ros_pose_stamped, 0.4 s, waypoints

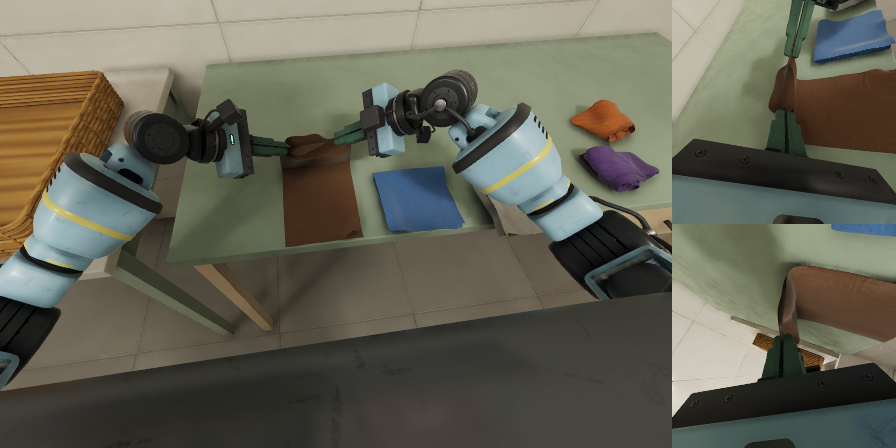R 615 -81 907, 38 70 -60, -85 0 -53, 2. L 612 43 897, 36 -77 -54, -84 -1 -54, 2. Base. Head -8 58. Camera 188 -10 1280, 52 -7 -85, -14 -99 0
right_pose: {position: {x: 0.6148, y: -0.0812, z: 0.9066}, orientation: {x: -0.702, y: 0.554, z: 0.077, w: 0.441}}
right_gripper: {position: 0.0022}
left_pose: {position: {x: 0.6124, y: 0.0435, z: 0.8972}, orientation: {x: 0.534, y: -0.695, z: 0.470, w: 0.106}}
left_gripper: {position: 0.0018}
base: {forward: 0.0000, left: 0.0000, turn_left: 0.000}
head: {pan: -0.140, tilt: 1.014}

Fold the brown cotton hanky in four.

right_pose: {position: {x: 0.5807, y: -0.0821, z: 0.8991}, orientation: {x: -0.705, y: 0.542, z: 0.017, w: 0.457}}
right_gripper: {position: 0.0000}
left_pose: {position: {x: 0.5785, y: 0.0445, z: 0.8865}, orientation: {x: 0.512, y: -0.700, z: 0.497, w: 0.040}}
left_gripper: {position: 0.0000}
base: {forward: 0.0003, left: -0.0003, turn_left: 0.000}
head: {pan: -0.139, tilt: 1.012}
